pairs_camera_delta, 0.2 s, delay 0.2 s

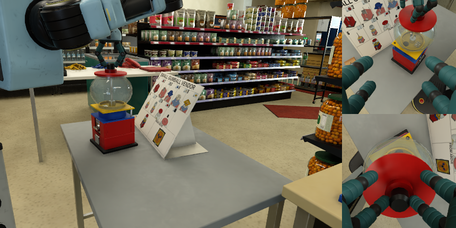R -232 -195 959, -4 96 29, 99 -1 14, 51, tips 19 -33 131, 19 34 131, -19 20 130, -19 -19 130. L -426 -287 1034, 71 70 0, -27 27 -92, 64, tips 19 40 131, 19 -40 131, -19 -40 131, -19 40 131. Base. Camera 432, 3 -95 -30

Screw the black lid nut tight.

R: position x=+19 y=+3 z=-9 rotation rx=-2.2 ry=+59.2 rz=+17.9 grip=-1 thumb thumb_x=+0 thumb_y=+0 thumb_z=+0 index index_x=+0 index_y=+0 index_z=+0 middle middle_x=+0 middle_y=-16 middle_z=-6 ring ring_x=+0 ring_y=+15 ring_z=-6 | L: position x=+0 y=+0 z=+0 grip=-1 thumb thumb_x=+0 thumb_y=+0 thumb_z=+0 index index_x=+0 index_y=+0 index_z=+0 middle middle_x=+0 middle_y=-1 middle_z=+0 ring ring_x=+0 ring_y=+0 ring_z=+0
